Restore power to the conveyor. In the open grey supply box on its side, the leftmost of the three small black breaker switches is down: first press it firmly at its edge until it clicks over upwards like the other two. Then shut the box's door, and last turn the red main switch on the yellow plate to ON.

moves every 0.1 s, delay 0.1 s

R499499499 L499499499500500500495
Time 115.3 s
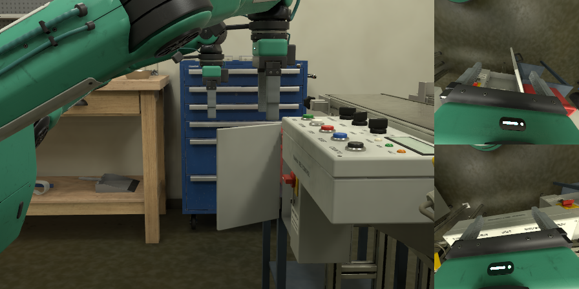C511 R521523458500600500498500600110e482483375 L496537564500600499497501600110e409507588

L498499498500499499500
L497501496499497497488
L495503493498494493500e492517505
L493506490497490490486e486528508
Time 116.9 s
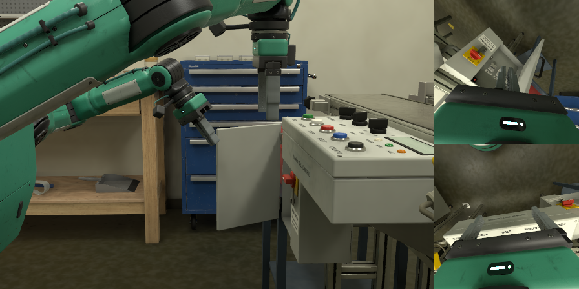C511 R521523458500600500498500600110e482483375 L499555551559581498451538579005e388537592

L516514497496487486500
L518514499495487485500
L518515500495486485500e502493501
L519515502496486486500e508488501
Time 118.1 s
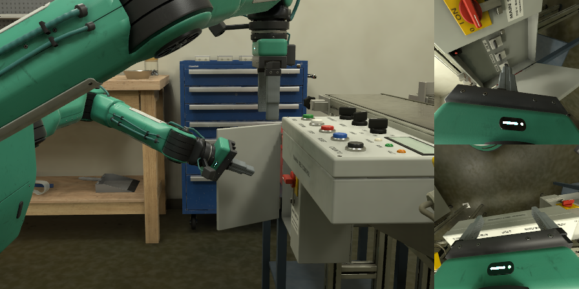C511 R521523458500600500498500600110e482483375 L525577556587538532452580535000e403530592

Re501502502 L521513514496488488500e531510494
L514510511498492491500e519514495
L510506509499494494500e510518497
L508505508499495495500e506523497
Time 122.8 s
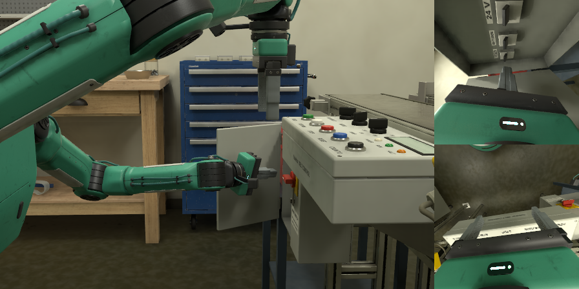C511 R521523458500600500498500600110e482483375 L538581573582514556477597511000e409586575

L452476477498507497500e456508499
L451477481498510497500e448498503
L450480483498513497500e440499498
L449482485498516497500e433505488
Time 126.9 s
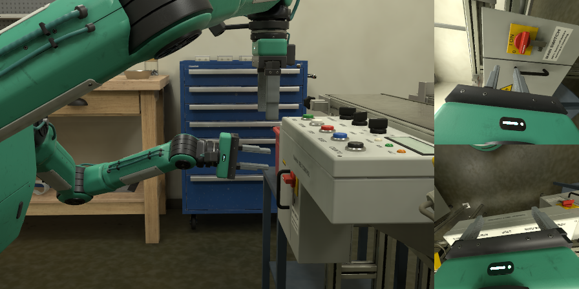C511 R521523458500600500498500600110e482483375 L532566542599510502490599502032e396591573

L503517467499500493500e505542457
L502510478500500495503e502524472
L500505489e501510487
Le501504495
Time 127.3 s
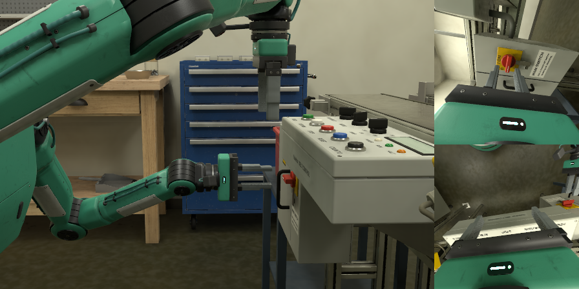C511 R521523458500600500498500600110e482483375 L533573528600501502499600500035e397609556

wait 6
L499499500
hold
L499499500
hold
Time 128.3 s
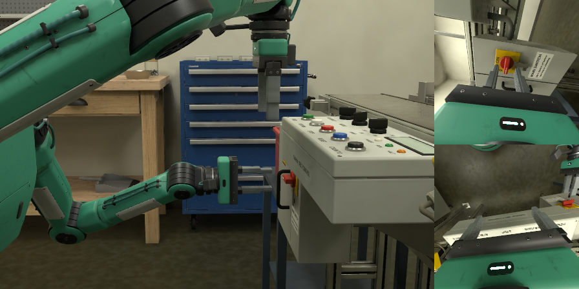C511 R521523458500600500498500600110e482483375 L533574528600500502500600500035e397610555

hold
L505498500500500500497
L511498501500500500495
L517498501
L520499501
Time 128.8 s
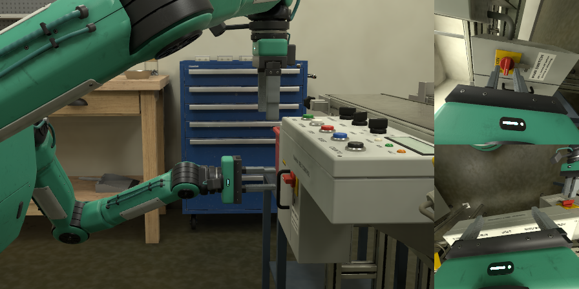C511 R521523458500600500498500600110e482483375 L536574528600500502500600500030e399610555

L518498501e518497500
L514498501e514497501
L507498501e508498501
L502498500500500500497e503500500
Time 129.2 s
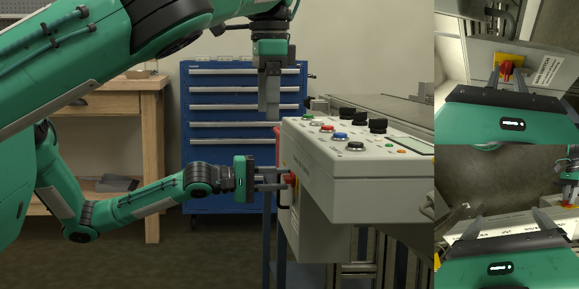C511 R521523458500600500498500600110e482483375 L543574529600500502500600500030e406609554

Le501500500
L499499499500500500473
L499499499
L499496499500500499500
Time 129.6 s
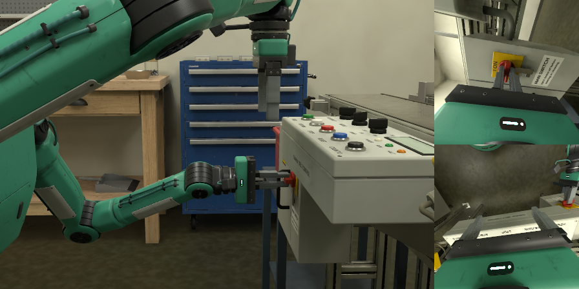C511 R521523458500600500498500600110e482483375 L544574529600501502499600500012e407609554

hold
L499496499501500499500
L499496499506500500500
L499496499513500500500
L499496499522500500500e501484518
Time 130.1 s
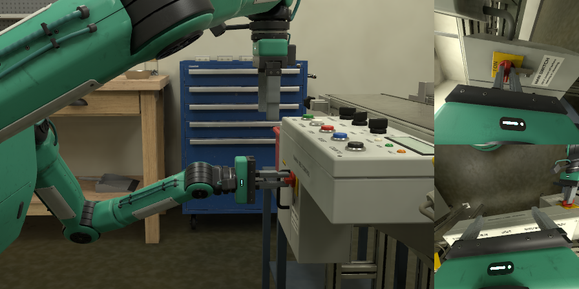C511 R521523458500600500498500600110e482483375 L544574529600501502499600502012e407609555

L499496499530500500500e502478523
L499496499536500500500e503475525
L499495498538500501500e504473526
L499495498539500501500e505471525
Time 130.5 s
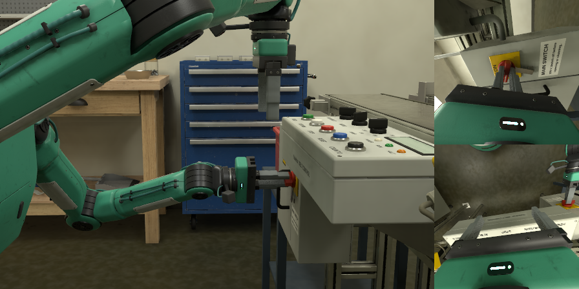C511 R521523458500600500498500600110e482483375 L544574529600500503499592539012e407601563

L499495498538500501500e505470524
L499495498538500501500e506470522
L499495498537501501500e506471519
L499494498534501501500e507473516
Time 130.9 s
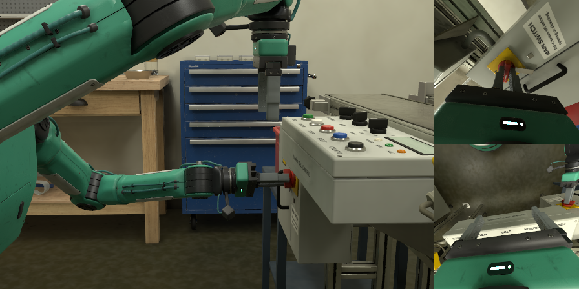C511 R522523458500600500498500600110e482483375 L544575529600500503497558582012e408590572

L499494498531500501500e507476514
L499494497528500501500e507479511
L499494497523500500500e506484508
L499494497516500500500
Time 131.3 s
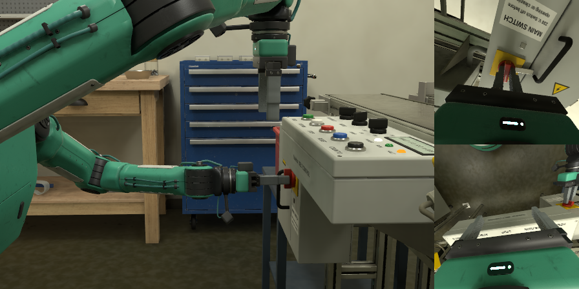C511 R522523458500600500498500600110e482483374 L544575529600500503497515599012e410580578

L499494497509500500500
hold
hold
L498494497503500499522
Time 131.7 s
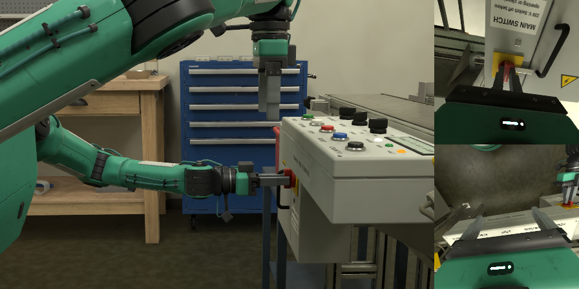C511 R522523458500600500498500600110e482483374 L544575529600501503497501600012e411577580

L498494497503500499532
L497496498
L496502500500500500527
L492501500
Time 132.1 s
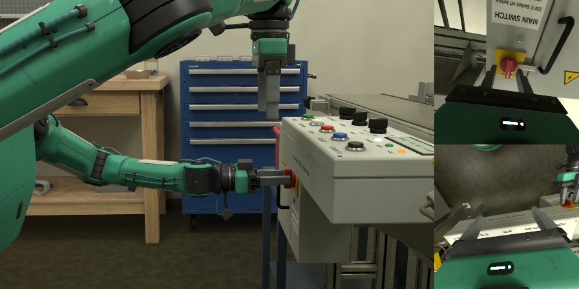C511 R521523458500600500498500600110e482483374 L543573528600500502498498600044e411577580

L486499499500500500530
L474498498
L463500498500500500524
L457499498e471476514
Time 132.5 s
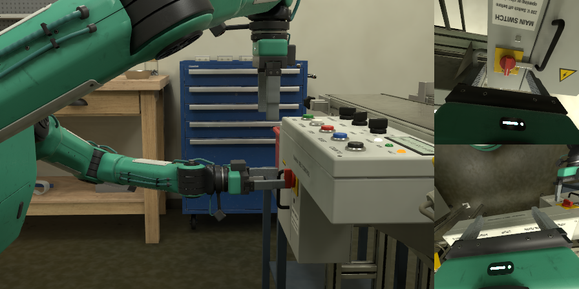C511 R521523458500600500498500600110e482483375 L537573529600500502498499600095e406574582

L459499498
L468499498
L480499498500500500500
L490498499
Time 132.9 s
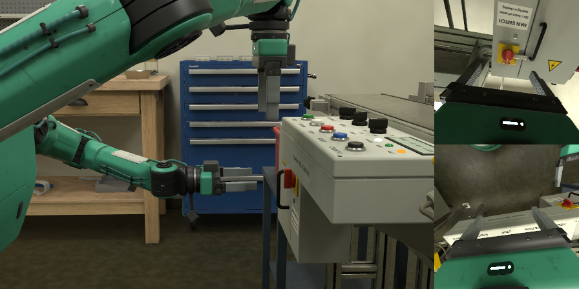C511 R521523458500600500498500600110e482483375 L521574528600500502498498600110e396564587

hold
L499499500
hold
hold
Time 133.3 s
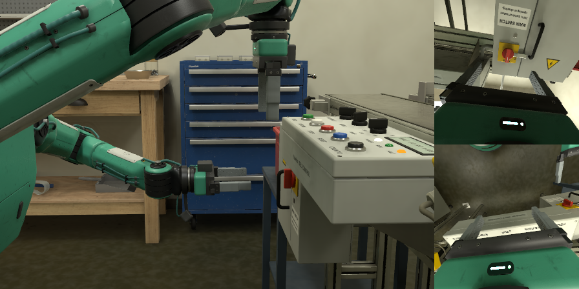C511 R521523458500600500498500600110e482483375 L519573528600500502498498600110e394562588

hold
hold
hold
hold
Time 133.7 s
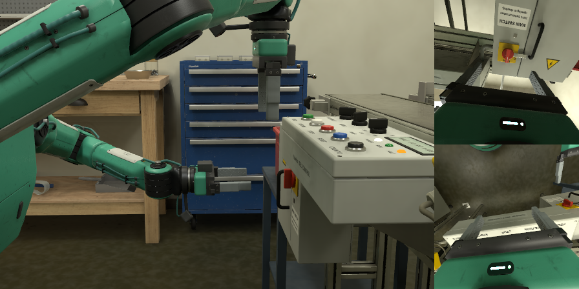C511 R521523458500600500498500600110e482483375 L519574528600500502498498600110e394562588

hold
hold
hold
hold
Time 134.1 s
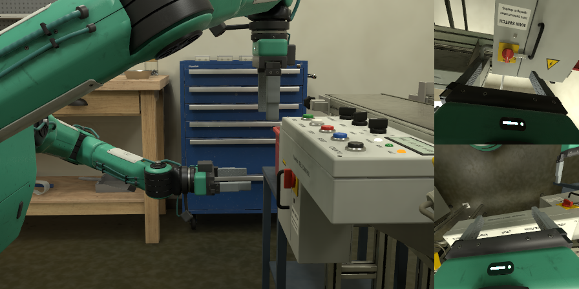C511 R521523458500600500498500600110e482483375 L519574528600500502498498600110e394562588

done
